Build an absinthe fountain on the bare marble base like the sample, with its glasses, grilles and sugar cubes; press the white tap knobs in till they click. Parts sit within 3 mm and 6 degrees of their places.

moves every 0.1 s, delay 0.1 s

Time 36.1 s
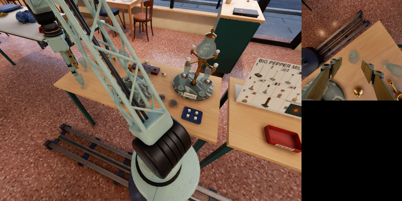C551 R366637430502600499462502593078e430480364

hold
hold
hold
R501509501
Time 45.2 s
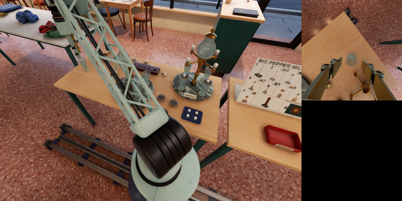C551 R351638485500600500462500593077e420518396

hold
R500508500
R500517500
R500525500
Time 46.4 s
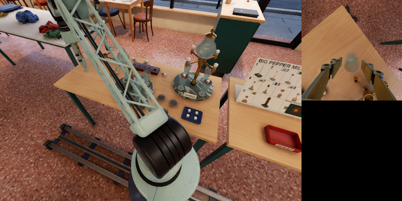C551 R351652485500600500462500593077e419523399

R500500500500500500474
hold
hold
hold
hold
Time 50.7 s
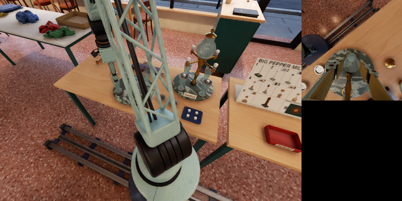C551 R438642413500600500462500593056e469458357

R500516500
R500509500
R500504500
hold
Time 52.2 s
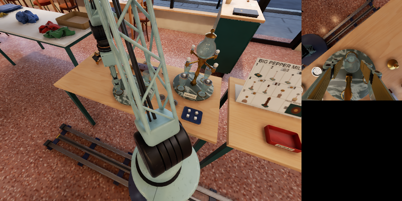C551 R438648413500600500462500593070e467461361

R502470495
R506466490
R513461478
R519457468
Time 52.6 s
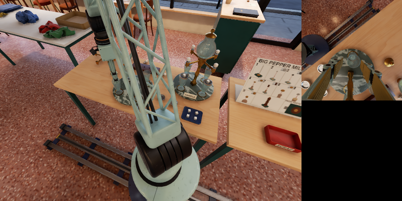C551 R440635410499600501462499593070e472455352

R523456461
R523457460
R522459462
R520463464
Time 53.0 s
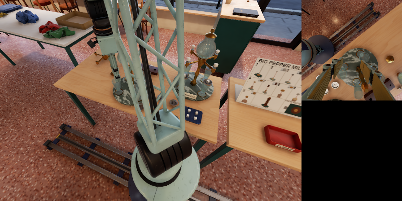C551 R449617395499600502462497593070e484444329

R517469470
R514476477
R509484485
R506491490
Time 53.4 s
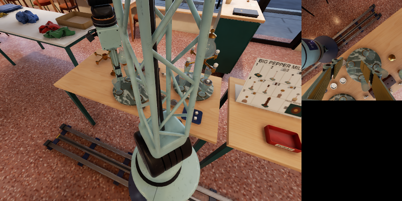C551 R456605384499600502462497593070e495438309

R502496496
R501499499
hold
hold
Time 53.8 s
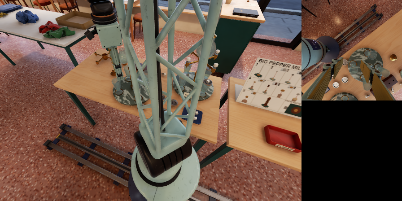C551 R457604382499600501462499593070e497437305

hold
B502500498
B506500493
B511500488
B517500483
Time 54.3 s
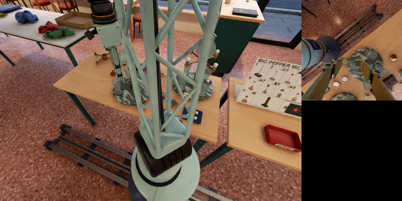C551 R457604382499600500462499593070e497438306

B522500478
B526501472
B531502467
B535503463
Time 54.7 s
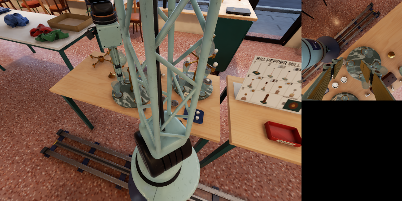C551 R457604382499600500462499593070e497438306

B541504459
B545505455
B549507450
B553510446
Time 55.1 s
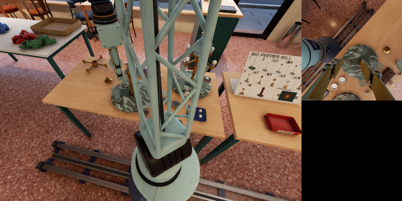C551 R457604382499600500462499593070e497438306

B557513443
B561516440
B563519437
B565523434
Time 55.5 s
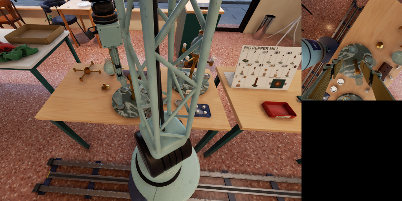C551 R457604382499600500462500593070e497438306

B566528431
B567532429
B567535427
B566539426
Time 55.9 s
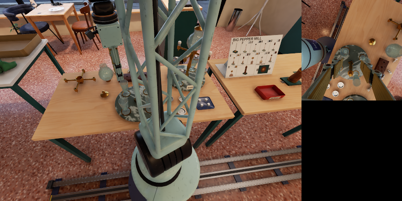C551 R457604382499600500462500593070e497438306

B564543425
B562547424
B559549423
B555551424
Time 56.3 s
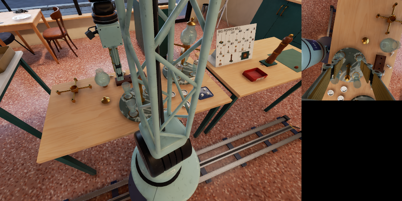C551 R457604382499600500462500593070e497438306

B551553424
B546554425
B542555425
B537554427
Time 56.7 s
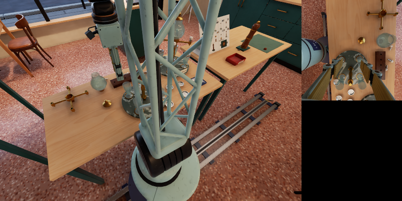C551 R457604382499600500462500593070e497438306

B532553429
B528551431
B523548433
B519545436
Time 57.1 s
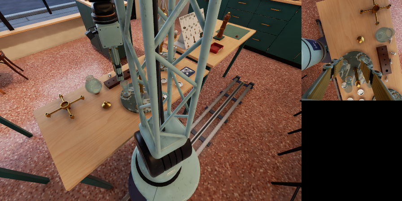C551 R457604382499600500462500593070e497438306

B515542439
B512539442
B510536446
B508532450
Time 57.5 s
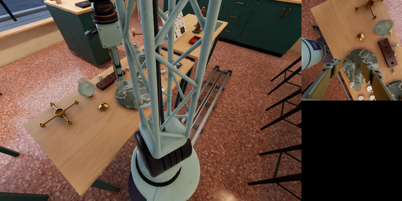C551 R457604382499600500462500593070e497438306

B505528454
B503524458
B502521462
B502518467
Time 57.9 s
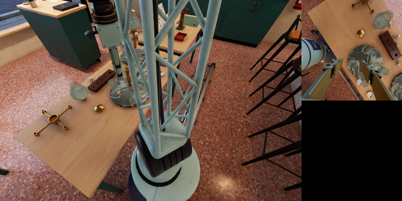C551 R457604382499600500462500593070e497438306

B501515472
B500511477
B500509482
B501506487
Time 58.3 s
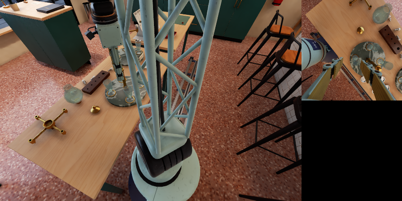C551 R457604382499600500462500593070e497438306

B500504493
hold
hold
hold
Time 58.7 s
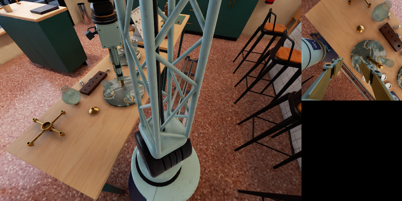C551 R457604382499600500462499593070e497438306

hold
hold
R507504506500500500506
R516508513
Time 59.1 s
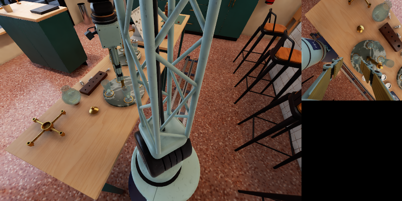C551 R457604382500600500462499593070e497438306

R527514523
R534518529
R539522536
R540524541
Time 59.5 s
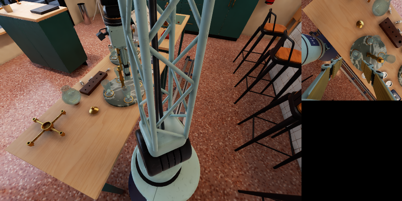C551 R466609390498600499462500593076e497439314

R539524545
R536525547
R530525550
R524526552
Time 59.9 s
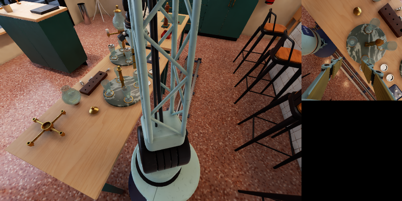C551 R481618408497600499462500593076e498444334

R518529553502500497500
R513535551
R508545542
R506553532
